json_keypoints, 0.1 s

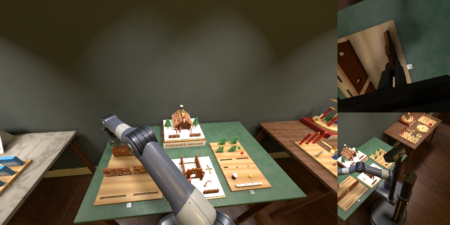R 557 428 139, 0 0 -100, 100 -3 0, 8. Base. Camera 29 146 782, 80 -9 -59, -11 -99 0
{"arm": {"points": [557.6, 427.9, 259.0, 543.4, 428.1, 139.0, 571.0, 427.2, 138.9]}, "base": [0.0, 0.0, 0.000]}

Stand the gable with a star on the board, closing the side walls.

{"arm": {"points": [552.0, 403.6, 286.9, 539.3, 405.8, 166.9, 563.6, 400.8, 166.9]}}
